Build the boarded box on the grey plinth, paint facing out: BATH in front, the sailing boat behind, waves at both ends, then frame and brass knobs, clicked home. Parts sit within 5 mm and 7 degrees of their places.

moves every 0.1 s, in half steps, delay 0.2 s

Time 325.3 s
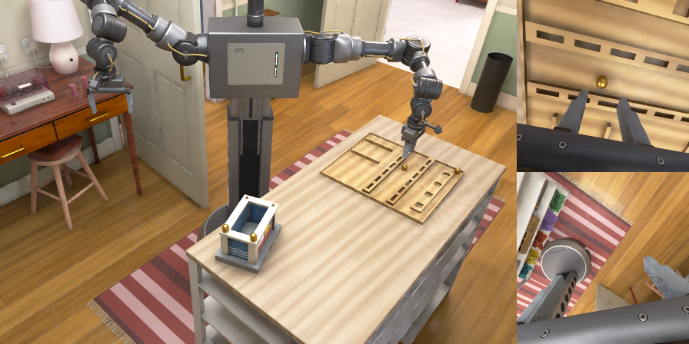C537 R385704598500600500400500493110e367618656 L663765632500600500434500425042e665679689

L504554500
L502560501500498500500
L502560501
L500550500
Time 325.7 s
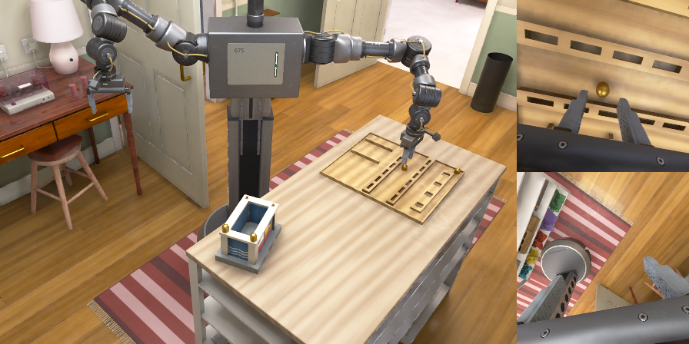C537 R384704598500600500400500493110e367618656 L663773632500600500434500425042e665679687

L500538500
L500520500
L500508500
hold
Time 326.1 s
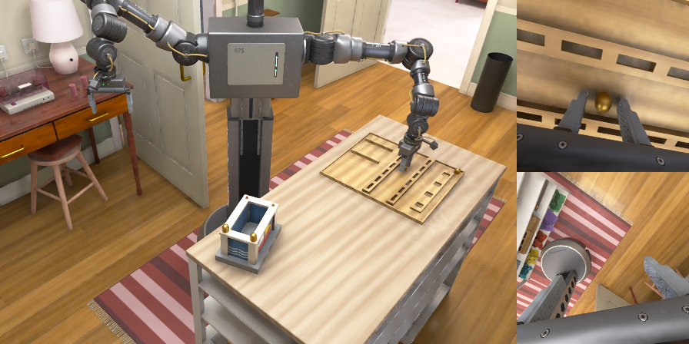C537 R385704598500600500400500493110e367618656 L663783632500600500435500424042e665680683

L499502502500500500460
L500502500500500500460
L500502500500500500460
L500502500500500500472
hold
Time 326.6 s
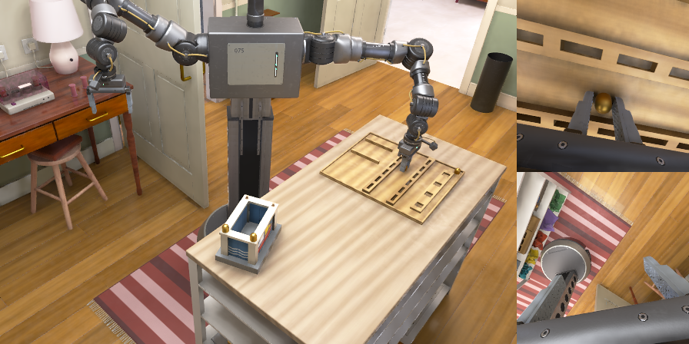C537 R385704598500600500400500493110e367618656 L663783632500600500435500424022e665680682

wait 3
L500482500
L496458498
L480434487
L461422480
